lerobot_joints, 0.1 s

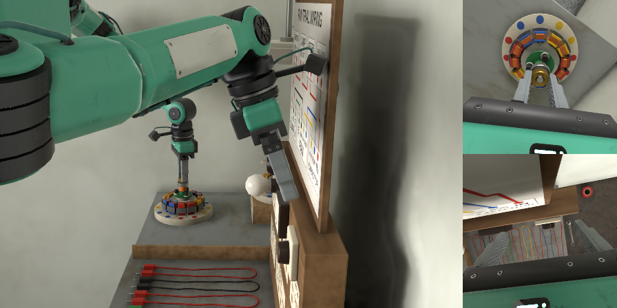R joints 70 54 -73 118 -118 86 -118, 573 -246 410, 35 0 -94, 0 -100 0, 110. L joints -16 78 -26 105 63 -53 -135, 338 534 126, 0 0 -100, -34 94 0, 26. Torso joints 897. Base. Camera 502 -928 653, -1 96 -30, 100 1 1
{"right_j1.pos": 69.5, "right_j2.pos": 54.1, "right_j3.pos": -73.3, "right_j4.pos": 118.3, "right_j5.pos": -118.5, "right_j6.pos": 85.7, "right_j7.pos": -118.3, "right_grip.pos": 100, "left_j1.pos": -16.2, "left_j2.pos": 78.0, "left_j3.pos": -26.4, "left_j4.pos": 104.7, "left_j5.pos": 62.8, "left_j6.pos": -53.2, "left_j7.pos": -135.0, "left_grip.pos": 24, "t1.pos": 896.7, "forward.pos": 0.0, "left.pos": 0.0, "turn_left.pos": 0.0}

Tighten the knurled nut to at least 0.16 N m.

{"right_j1.pos": 69.5, "right_j2.pos": 54.1, "right_j3.pos": -73.3, "right_j4.pos": 118.2, "right_j5.pos": -118.5, "right_j6.pos": 85.7, "right_j7.pos": -118.3, "right_grip.pos": 100, "left_j1.pos": -16.3, "left_j2.pos": 77.9, "left_j3.pos": -26.3, "left_j4.pos": 104.7, "left_j5.pos": 62.9, "left_j6.pos": -53.3, "left_j7.pos": -134.4, "left_grip.pos": 37, "t1.pos": 896.7, "forward.pos": 0.0, "left.pos": 0.0, "turn_left.pos": 0.0}
